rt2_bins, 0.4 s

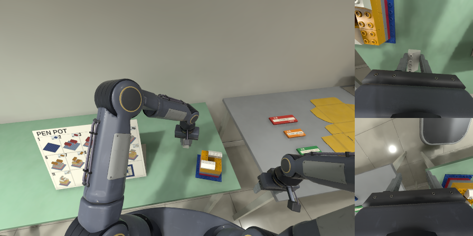R 278 -323 114, 0 0 -100, -5 100 0, 66. L 487 7 84, 0 0 -100, 4 100 0, 31. Base. Camera 51 7 759, 67 7 -74, 10 -99 0

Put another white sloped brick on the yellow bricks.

0 128 128 128 128 128 128 101 87 78 168 128 127 125 255 128 128 128
